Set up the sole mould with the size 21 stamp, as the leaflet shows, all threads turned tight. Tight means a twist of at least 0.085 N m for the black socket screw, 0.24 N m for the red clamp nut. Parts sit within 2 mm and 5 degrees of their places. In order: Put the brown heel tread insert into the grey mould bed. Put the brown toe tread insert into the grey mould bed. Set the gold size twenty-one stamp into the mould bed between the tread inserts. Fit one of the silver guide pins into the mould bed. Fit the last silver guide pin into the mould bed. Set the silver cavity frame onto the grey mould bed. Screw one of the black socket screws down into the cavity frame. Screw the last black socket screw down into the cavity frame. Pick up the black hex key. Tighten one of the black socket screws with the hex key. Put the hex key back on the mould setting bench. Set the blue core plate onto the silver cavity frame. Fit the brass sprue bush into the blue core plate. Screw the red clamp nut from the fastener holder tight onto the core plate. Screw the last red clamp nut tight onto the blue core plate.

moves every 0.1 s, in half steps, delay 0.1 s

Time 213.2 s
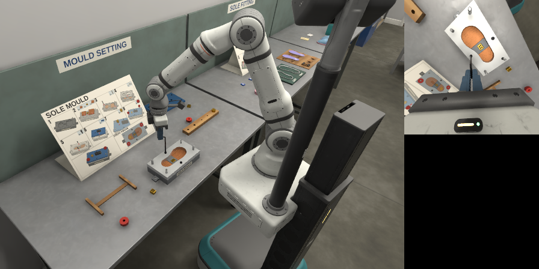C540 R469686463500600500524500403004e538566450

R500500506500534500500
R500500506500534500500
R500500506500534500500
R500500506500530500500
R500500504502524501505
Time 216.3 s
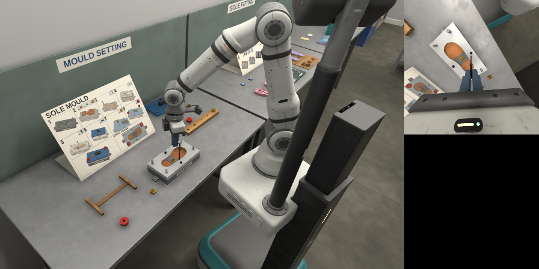C540 R486682448500600500534500406004e553559443

hold
hold
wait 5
R506506502
R511512504
R509514503
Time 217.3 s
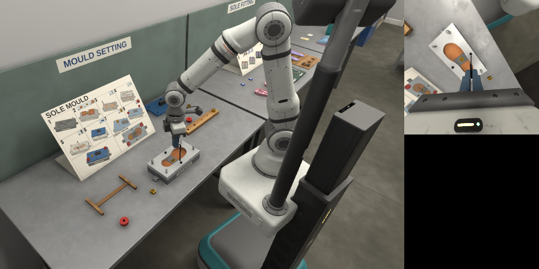C540 R487684448500600500534500406004e553559444

R502512501
R500510500
R500508500
hold
R500504500
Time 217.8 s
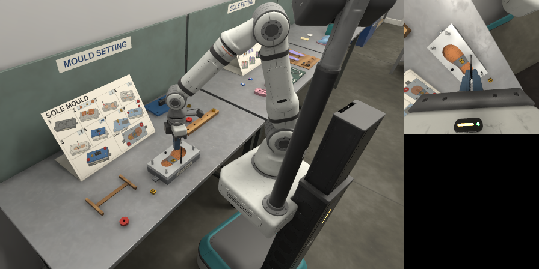C540 R487685448500600500534500406004e551560444

hold
hold
R501502503500506500500
R501502503500514500500
R500502504501522498500
R500502504501526498500
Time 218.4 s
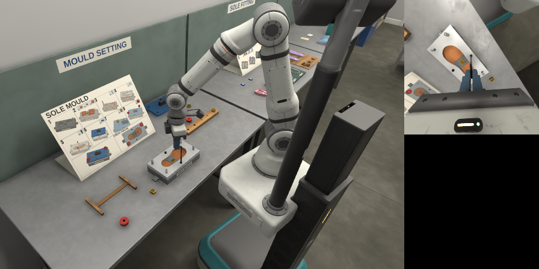C540 R487686449500600500525500403004e551560444

R499500504500526500500
R499500504500520500500
R499500502500512500500
hold
hold
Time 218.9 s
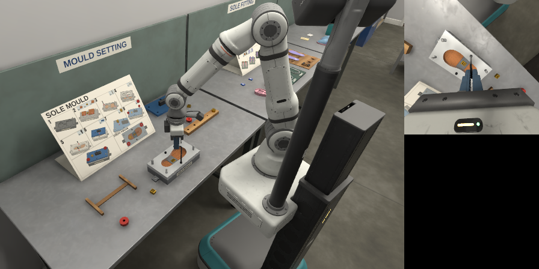C540 R487686450500600500511500401004e551560444

R501500498500496500500
R501502498500492500500
R501504498500488500500
R501502498500488500500
hold
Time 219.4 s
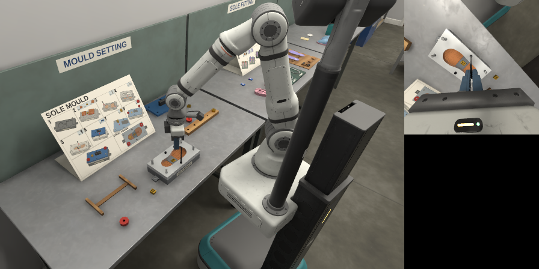C540 R487686449500600500518500402004e551560444

R500502500
hold
hold
R499502502500508500500
R501500503500518500500
R500500504500528500500
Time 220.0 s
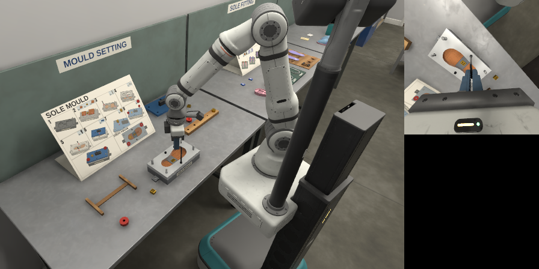C540 R487686449500600500513500401004e551560444

R500500506500534500500
R500500506500536500500
R500500506500536500500
R502500507500536500500
R502500507500536500500
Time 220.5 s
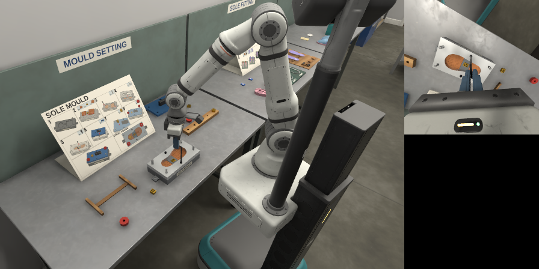C540 R487686451500600500479500402005e551560445

R502500505500532500500
R502500505500526500500
R501500503500514500505
R501500503
hold
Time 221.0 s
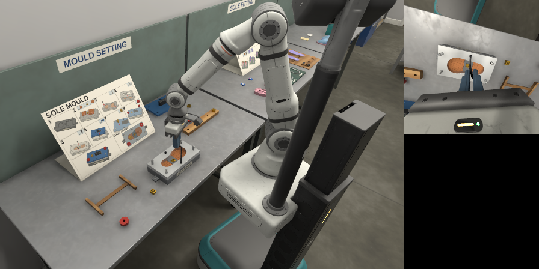C540 R487686452500600500465500406006e551560445

hold
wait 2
R500500500501496498500
R501500498501488498500
R500500496500480500500
R500500496500476500505
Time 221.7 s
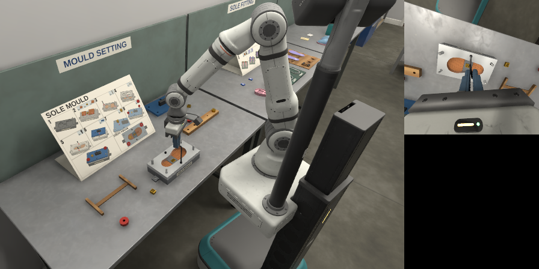C540 R487686451500600500473500404005e551560445

R500500496500476500505
R499498497500480500500
R501490498
R502482501500496500500
R512478509500490500500
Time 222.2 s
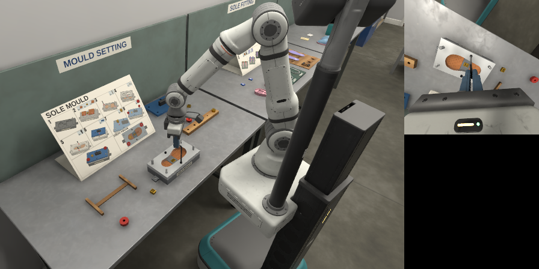C540 R487684451500600500487500401004e552559444

R524480522499480497500
R547486534499464491500
R569494545498450482500
R586500555492440476500
R595508565485436471500
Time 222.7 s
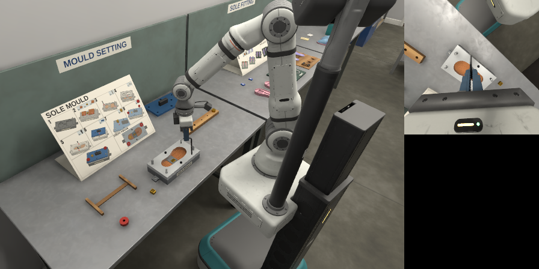C540 R501682460512599499523496403004e559558447

R587516581477436470500
R572522593469438469500
R553530603462442475500
R539538606458446480500
R529546594459454485500
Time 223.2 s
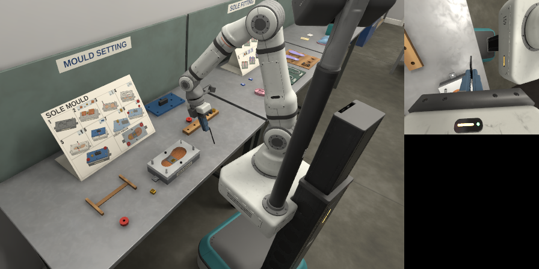C540 R519688484538591483565461435004e548563463

R523550575462464488500
R517550545472476490500
R511546521484488492500
R504536508493496495500
R501526503
